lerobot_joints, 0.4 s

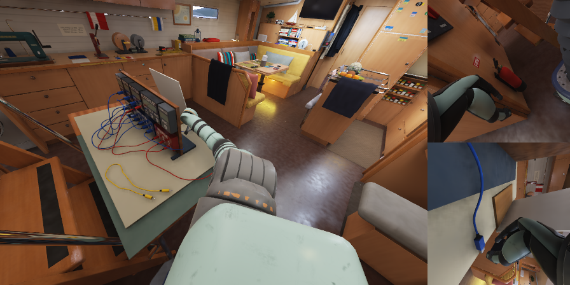R joints 14 52 22 58 22 -60 7, 380 -792 876, -30 -59 -75, 89 -45 0, 12, tips 13 22 104, 13 57 105, 5 36 62. L joints -27 31 -23 75 5 3 16, 130 338 538, 0 0 -100, -99 17 0, 13, tips 13 -21 105, 13 -57 105, 5 -37 62. Torso joints 280. Base. Head -72 40. Camera 62 -82 1415, 17 -73 -66, -95 -30 8
{"right_j1.pos": 14.2, "right_j2.pos": 52.0, "right_j3.pos": 21.9, "right_j4.pos": 58.4, "right_j5.pos": 22.4, "right_j6.pos": -59.7, "right_j7.pos": 7.4, "right_grip.pos": 15, "right_thumb_x.pos": 13.0, "right_thumb_y.pos": 21.7, "right_thumb_z.pos": 104.3, "right_index_x.pos": 12.8, "right_index_y.pos": 56.8, "right_index_z.pos": 105.1, "right_middle_x.pos": 5.3, "right_middle_y.pos": 36.4, "right_middle_z.pos": 62.1, "left_j1.pos": -27.0, "left_j2.pos": 30.7, "left_j3.pos": -23.4, "left_j4.pos": 74.6, "left_j5.pos": 5.5, "left_j6.pos": 3.1, "left_j7.pos": 16.5, "left_grip.pos": 16, "left_thumb_x.pos": 13.0, "left_thumb_y.pos": -21.5, "left_thumb_z.pos": 104.9, "left_index_x.pos": 12.7, "left_index_y.pos": -57.1, "left_index_z.pos": 105.4, "left_middle_x.pos": 4.8, "left_middle_y.pos": -36.7, "left_middle_z.pos": 62.3, "t1.pos": 279.8, "forward.pos": 0.0, "left.pos": 0.0, "turn_left.pos": 0.0, "pan.pos": -72.4, "tilt.pos": 40.3}

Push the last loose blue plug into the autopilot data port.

{"right_j1.pos": 14.6, "right_j2.pos": 51.7, "right_j3.pos": 21.7, "right_j4.pos": 57.9, "right_j5.pos": 21.7, "right_j6.pos": -59.6, "right_j7.pos": 7.9, "right_grip.pos": 15, "right_thumb_x.pos": 13.7, "right_thumb_y.pos": 21.0, "right_thumb_z.pos": 104.3, "right_index_x.pos": 12.7, "right_index_y.pos": 56.6, "right_index_z.pos": 105.0, "right_middle_x.pos": 5.3, "right_middle_y.pos": 36.4, "right_middle_z.pos": 62.2, "left_j1.pos": -27.0, "left_j2.pos": 30.7, "left_j3.pos": -23.4, "left_j4.pos": 74.6, "left_j5.pos": 5.5, "left_j6.pos": 3.1, "left_j7.pos": 16.5, "left_grip.pos": 16, "left_thumb_x.pos": 12.6, "left_thumb_y.pos": -21.3, "left_thumb_z.pos": 104.9, "left_index_x.pos": 12.6, "left_index_y.pos": -56.8, "left_index_z.pos": 105.4, "left_middle_x.pos": 4.7, "left_middle_y.pos": -36.8, "left_middle_z.pos": 62.5, "t1.pos": 279.8, "forward.pos": 0.0, "left.pos": -0.1, "turn_left.pos": 0.0, "pan.pos": -72.4, "tilt.pos": 40.3}
